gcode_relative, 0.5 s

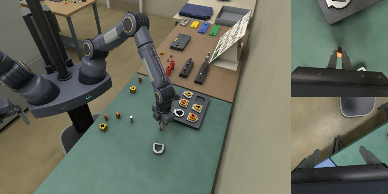R 352 -273 240, 0 0 -100, 0 100 0, 110. L 550 300 47, 0 0 -100, 100 2 0, 13. Base. Camera 950 -57 807, -58 38 -72, 55 83 -1

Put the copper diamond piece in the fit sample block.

T2 G91 G1 X-1.6 Y4.1 Z27.0 A0.0 B0.2 C1.5 S0.4
